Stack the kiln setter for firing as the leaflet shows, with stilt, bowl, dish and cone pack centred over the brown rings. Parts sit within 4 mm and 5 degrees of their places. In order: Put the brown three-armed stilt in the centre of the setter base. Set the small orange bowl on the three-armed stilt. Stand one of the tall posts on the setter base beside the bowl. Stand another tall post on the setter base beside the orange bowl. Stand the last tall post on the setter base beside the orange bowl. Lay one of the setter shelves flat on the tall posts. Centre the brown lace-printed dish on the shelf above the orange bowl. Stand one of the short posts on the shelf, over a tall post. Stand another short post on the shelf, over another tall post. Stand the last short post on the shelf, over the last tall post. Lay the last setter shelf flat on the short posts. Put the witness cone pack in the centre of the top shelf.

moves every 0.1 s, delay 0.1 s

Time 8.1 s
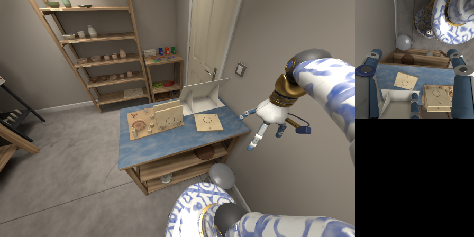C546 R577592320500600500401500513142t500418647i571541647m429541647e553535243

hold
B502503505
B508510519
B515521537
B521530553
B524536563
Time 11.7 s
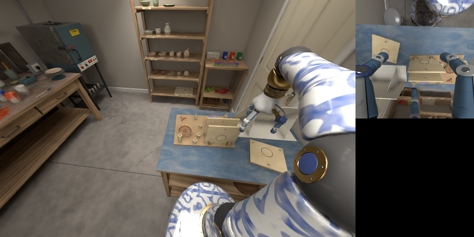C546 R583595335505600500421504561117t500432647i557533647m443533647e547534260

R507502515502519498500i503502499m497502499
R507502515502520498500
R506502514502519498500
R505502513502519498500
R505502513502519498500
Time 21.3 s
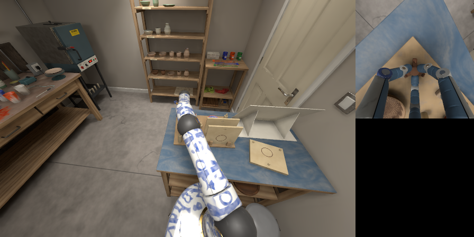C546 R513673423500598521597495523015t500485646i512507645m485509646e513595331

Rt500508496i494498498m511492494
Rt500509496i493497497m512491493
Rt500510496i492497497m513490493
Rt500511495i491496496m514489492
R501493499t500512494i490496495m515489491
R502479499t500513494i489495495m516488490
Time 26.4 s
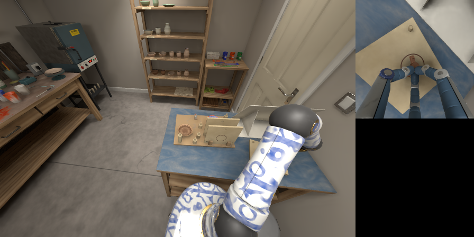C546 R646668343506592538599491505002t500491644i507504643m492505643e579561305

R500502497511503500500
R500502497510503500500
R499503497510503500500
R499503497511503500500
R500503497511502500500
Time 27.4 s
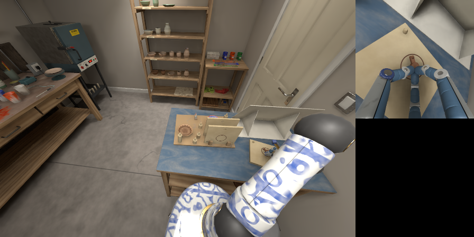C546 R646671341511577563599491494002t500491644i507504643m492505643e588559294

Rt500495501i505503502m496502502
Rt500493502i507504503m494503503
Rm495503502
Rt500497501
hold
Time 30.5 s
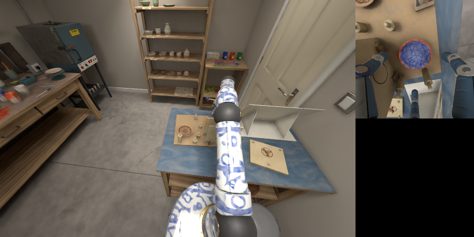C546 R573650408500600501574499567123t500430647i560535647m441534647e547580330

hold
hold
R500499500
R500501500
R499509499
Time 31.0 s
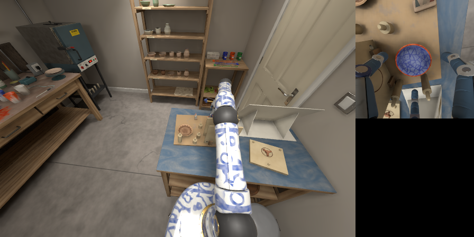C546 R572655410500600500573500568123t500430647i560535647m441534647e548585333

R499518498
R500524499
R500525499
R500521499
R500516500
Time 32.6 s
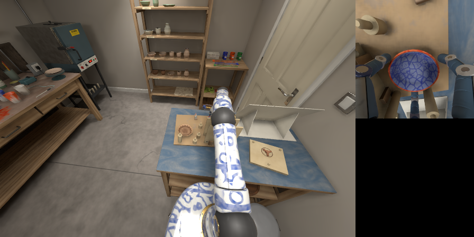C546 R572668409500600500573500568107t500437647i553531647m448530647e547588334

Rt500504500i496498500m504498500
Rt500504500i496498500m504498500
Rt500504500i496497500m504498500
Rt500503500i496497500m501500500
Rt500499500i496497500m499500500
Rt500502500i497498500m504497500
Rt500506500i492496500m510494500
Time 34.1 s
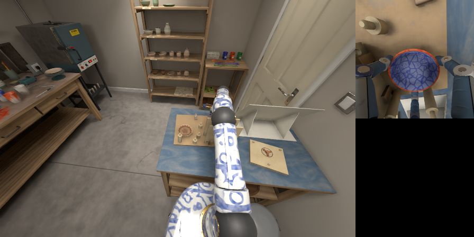C546 R572664409500600500573500568093t500443647i546527647m453527647e547587333

R506446492
R509443487501499500500e499472486
R512445483501499499500
R515448478502499499500
R519451474503498500500
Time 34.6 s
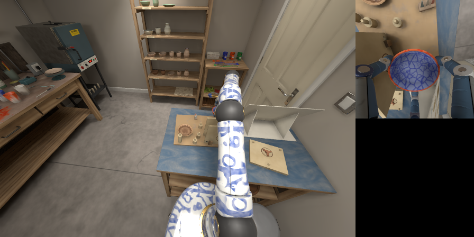C546 R576637403501600503572498569093t500443647i546527647m453527647e547573327

R524456469503498500500
R528461466503498500500
R531468464502497499500
R536475462502496499500
R540487461502496499500
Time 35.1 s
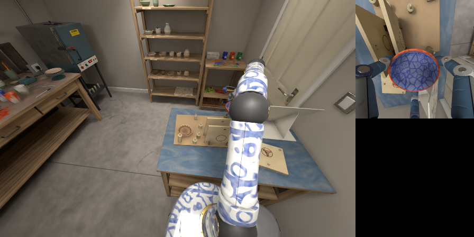C546 R590617386501600509569493572093t500443647i546527647m453527647e549555311

R543499463501496499500
R544511466499496499500
R543521470498497500500
R541529473497497500500
R539533475496497499500
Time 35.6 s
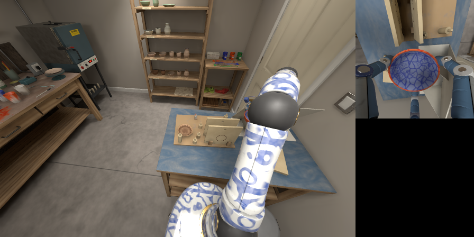C546 R612621368500600509564493577093t500443647i546527647m453527647e557549302

R537536475496498499500
R537537476496499500500
R537538476496499500500
R536538477497499499500i488492499m513491499
R535538478498499499500
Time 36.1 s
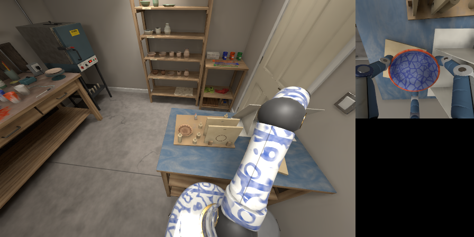C546 R632640355500600502561498579093t500443647i546527647m453527647e568556306

R533537479e522519508
R528532483
R520523487
R511512493
hold
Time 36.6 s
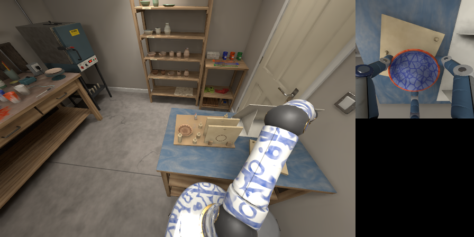C546 R646657346500600501560499580093t500443647i546526647m453527647e579564309

R500499500499500500500
hold
hold
R499505500
R498509499
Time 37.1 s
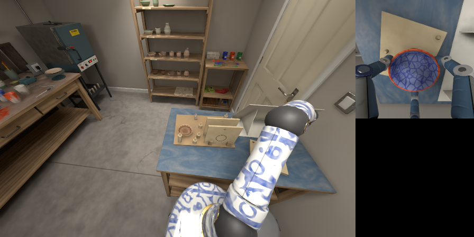C546 R647657346500600500560500580093t500443647i546526647m453527647e580565309

R498511499
R499509499
R500508500
R500507500t500507500i491494499m510493499
R500504500t500502500i497498500m503498500
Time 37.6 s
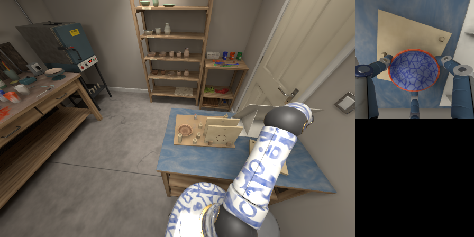C546 R646662345500600500560500580093t500443647i546526647m453527647e580566310

Rt500499500i501500500m499500500
Rt500499500i501501500m499501500
R500500500t500498500i501501500m499501500
Rt500498500i502501500m498501500
Rt500495500i506503500m495503500
Rt500491500i511506500m490505500
Rt500491500i511506500m490506500
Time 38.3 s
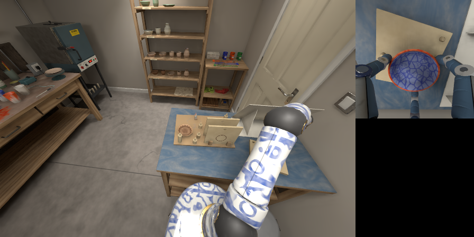C546 R646663345500600500560500580105t500437647i551529647m448530647e581567310

hold
Rt500498500
Ri501501500
hold
hold
hold
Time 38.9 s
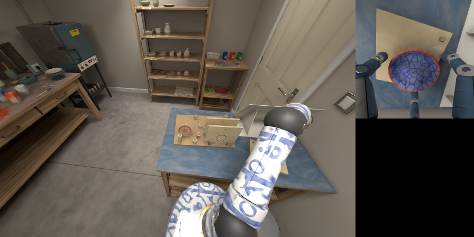C546 R646663345500600500560500580123t500430647i560535647m440535647e581567310

hold
R499484500
R496468501501501500500t500504500i498499500m502499500
R486456505503504500500t500509500i493496500m507496500
R475455508503507500500t500512500i490494500m510494500
R466456512504511500500t500509500i490494500m510494500
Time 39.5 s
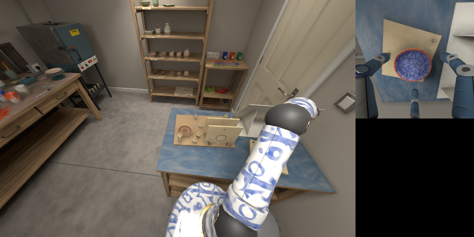C546 R642650347501600503563498577113t500436647i556532647m444533647e577561307

R461459516505513500500t500506500i490494500m510494500
R459462519505514501500t500504500i490494500m510494500
R458465521505514502500t500504500i490494500m510494500
R458468525505515502500t500506500i490494500m510494500
R459471528505515502500t500508500i490494500m510494500
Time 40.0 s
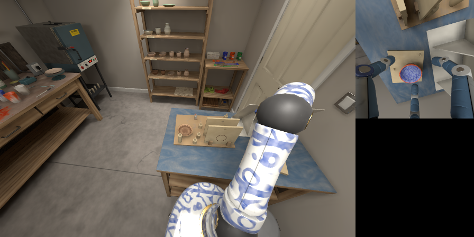C546 R622630356502599511580492559082t500446647i541523647m459523647e561549300

R459476534503515502500t500508500i489494500m510494500
R461482538502515501500t500511500i490495500m509494500
R464492544501515501500t500512500i495497500m505497500
R467501547500515501500t500512500i497498500m504498500e486519530
R473513549499514501500t500502499i496498499m504498499
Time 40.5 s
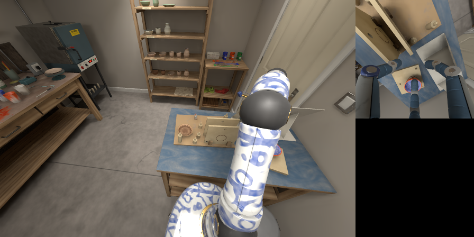C546 R602620376504599515593491535052t500462647i528516647m472516647e551548302

R478522550499514501500t500504499i492495498m508495498
R486530547499514501500t500504500i499500500m501500500
R492536546500513500500t500504500i498499499m503499499
R498540543501513500500t500500501i504502501m496502501
R503541539502513500500t500501501
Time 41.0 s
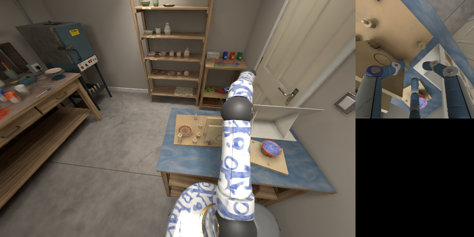C546 R593634401506599511599493511041t500468646i523514646m477514646e549566321

R507536530502511500500t500501500
R507527521502508500500m499501500
R505515511
hold
hold
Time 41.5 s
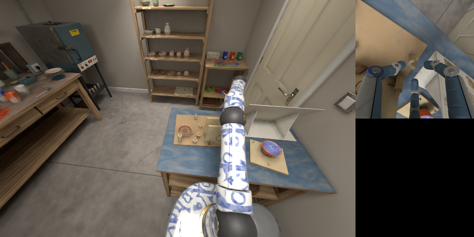C546 R595648413508599511600492496045t500469646i527515647m474515646e556586332

R501499500
hold
hold
R501509500
R501518499
R500525499
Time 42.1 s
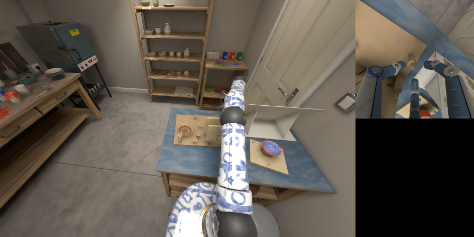C546 R595649413508599512600492496045t500469646i527515647m474515646e556586332

R500524500501500501500
R500521500
R500516500
R499509500
hold
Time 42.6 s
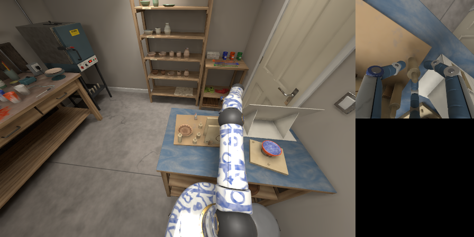C546 R595660413507599512600494496045t500469646i527515647m474515646e555588333

hold
Rt500502500i497499500m502499500
Rt500505500i495498500m504498500
Ri495497500m504498500
Rt500505500i496497500m504498500
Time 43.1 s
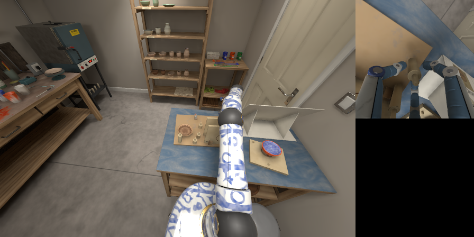C546 R595661413507599512600494496039t500473646i523514647m476514646e555588333

Rt500505500i496497500m504498500
Rt500505500i495497500m504498500
Rt500505500i495497500m504497500
Rt500505500i495497500m504497500
Rt500499500i495497500m499500500
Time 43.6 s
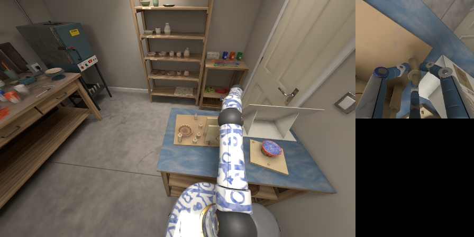C546 R595661413507599512600493496026t500479647i517510647m481512647e555588333

Rt500503499i496498498m504497498
Rt500510496i489494494m512493494
Rt500513494i486492492m516491492
hold
hold
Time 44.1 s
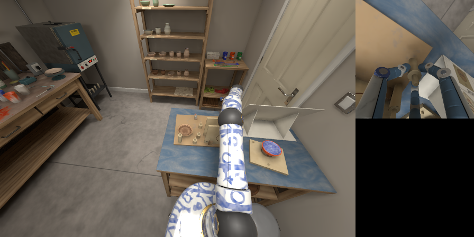C546 R595661413507599512600494496022t500481646i515508646m482511646e555588333

R500483498500501499500m514490493
R500467496500502499500
R500454489501504499500
R500448481502507499500t500512495i486492492m515490492
R499446474503510499500t500513494i484491491m517488491
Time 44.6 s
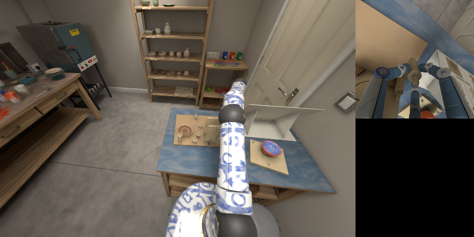C546 R595647410509599513599492492022t500481646i515508646m482511646e553582330

R499448470504512499500t500515493i482490489m519487489e478457474
R502450466504514499500t500516492i481490488
R504452464504516499500
R508454463503518499500i482490489
R512457463503518500500
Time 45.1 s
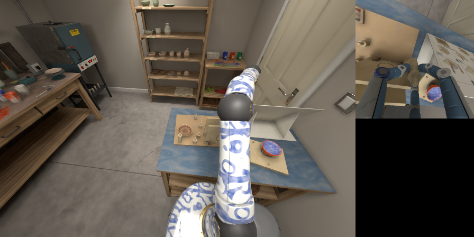C546 R596621393514597518594492468021t500481646i514508646m482511646e543559316

R519460463502518501500
R527465462501519501500
R536475464500518502500
R543485465499516502500
R548497468497513502500
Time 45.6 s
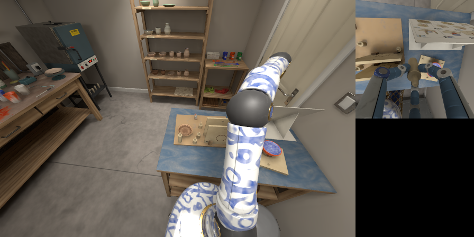C546 R610604374518597516579496439021t500481646i514508646m482511646e544549304

R549507471497511502500
R550518475497509502500m520486488
R549524477497508502500
R546530480497506502500
R543534483497505501500
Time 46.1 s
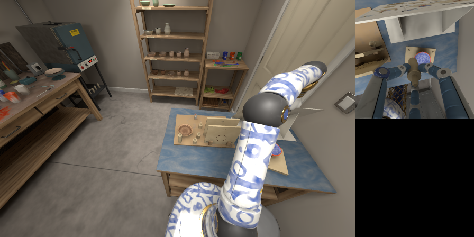C546 R635612360515598508567496426021t500481646i514508646m482511646e557553307

R541538484498504501500
R540541486498504501500
R538543487499503500500
R535545490499502500500
R533545492e526529510
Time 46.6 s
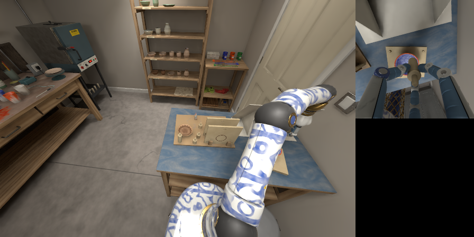C546 R656633352514599503562494422021t500481646i514508646m482511646e573564313

R531545494500502499500e525529508
R525538496e521524504
R518528497e516519502
R509514499
R503505500
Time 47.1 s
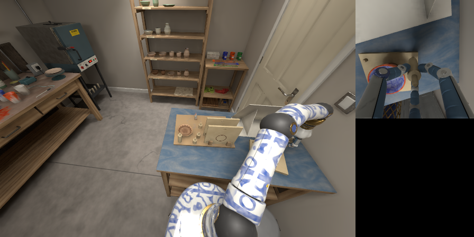C546 R669652349514599502560493421021t500481646i514508646m482511646e586578316

hold
hold
hold
R500503499500500502500
R501508498500500504500
R502510498500500504500
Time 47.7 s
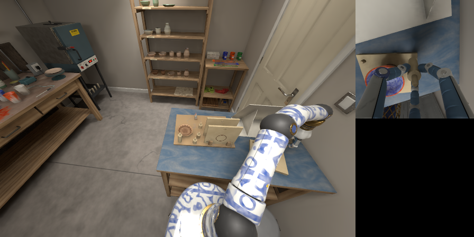C546 R669653349513599503561494421021t500481646i514508646m482511646e587579316

R501510499
R500509500500500501500t499516492i483490490m519485488
R500509500
R500508499
R499507499
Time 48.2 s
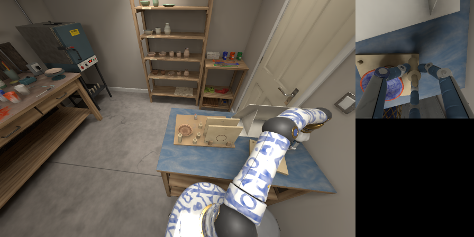C546 R669659349509600502561496421021t500481646i514508646m482510646e590583315

R499504500
hold
hold
R500502500t500508497i491495496m510492495
Rt500500501i499500500m501500500
Rt500499500i501500500m499500500
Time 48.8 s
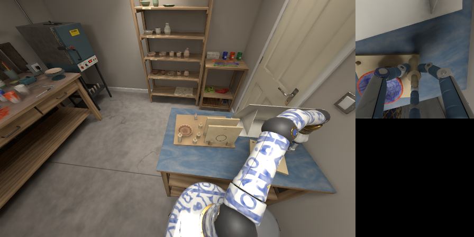C546 R669660349509600503561496421022t500481646i514508646m482510646e590583316

Rt500499500i501501500m499501500
Rt500498499i501501500m498501500
Rt500498500i502501500m498501500
Rt500492500i509505500m494503500
Rt500494500
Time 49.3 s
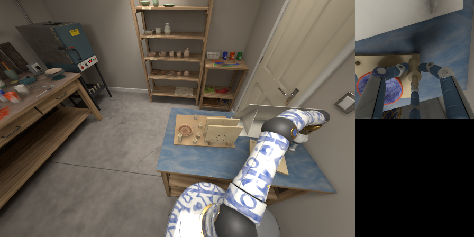C546 R669661349509600503561496421028t500477646i517510646m479512646e590584316

Rm497502500
Rt500499500
Rt500499500
hold
hold
R500485500
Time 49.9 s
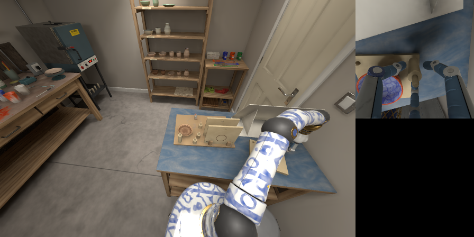C546 R669661349509600503561496421042t500471647i525514646m475515646e590584316

R499471500
R495465499
R489469499500499499500t500499500i501501500m498501500
R475473499500497498500
R459476498500496498500
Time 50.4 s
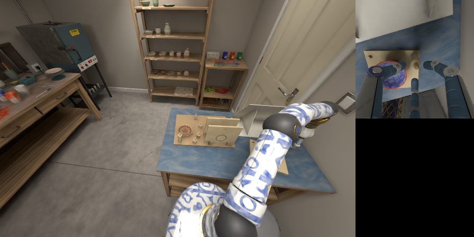C546 R666647348510599503562496421043t500470647i526515646m474515647e587577314

R449481498500496498500
R446484498500495497500
R445487497499495497500e449467489
R444489497499496498500e451472486
R443491498499496498500
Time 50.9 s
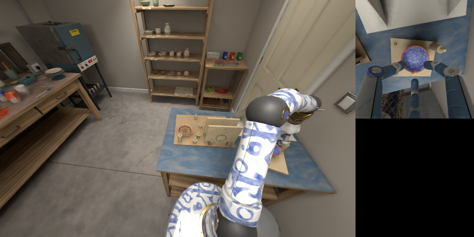C546 R640638347515599505568493427045t500470647i526515646m473516647e562557310

R444492498499495498500
R444494498499495499500
R444495499499496499500
R443496499499496499500
R443497499499495499500
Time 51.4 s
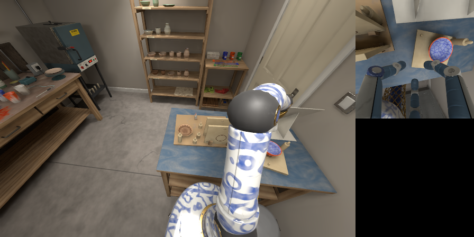C546 R611635347519598506573490432045t500470647i526515646m473516647e541545298

R443498499499495500500
R444499500499496500500
R444500500498496501500
R444502501498495501500
R445503501498495502500
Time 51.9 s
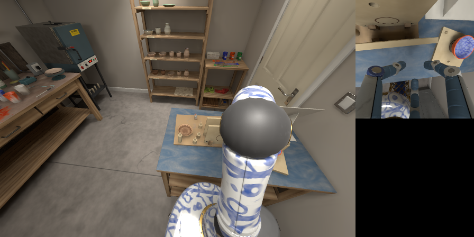C546 R581634347519598506578489439045t500470647i526515646m473516647e531538281

R444504502498495502500e489498487
R444505503498495502500e487500492
R445506504498495503500e487501496
R446507505498494504500e486503501
R447508508498493505500e483505505
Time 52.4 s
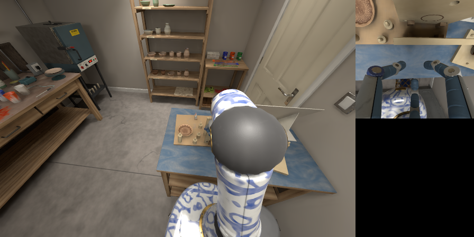C546 R552637348515599505584489447045t500470647i526515646m473516647e525538275

R446510511497493506500
R448511514497493506500
R450511519498492506500
R452511522498491506500
R454511526498491506500
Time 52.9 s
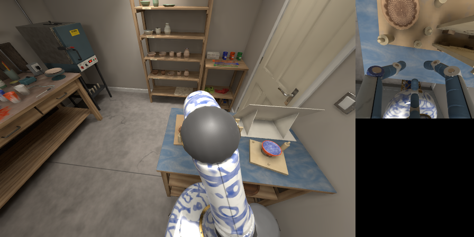C546 R525642355507600502591495459045t500470647i526515646m473516647e514542281

R457511529499492505500
R466508526500493504500
R476506519500495503500
R488503511
R496501504
